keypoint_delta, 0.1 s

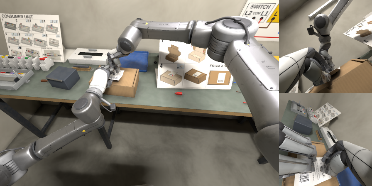R -131 411 567, -4 100 5, -67 -6 74, 12, tips 16 37 134, 24 65 136, 7 65 135, -11 65 131. L -139 396 490, 13 57 81, -9 82 -56, 18, tips 15 -31 134, 25 -66 136, 6 -65 136, -12 -66 132. Base. Camera 507, 0 73 69, 100 0 0

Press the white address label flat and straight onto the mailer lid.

R502508501503501497497500504t500498501i500500500m500500500r500500500 L499499494500496503500504498t500499500i500500500m500500500r500501500 B500500500
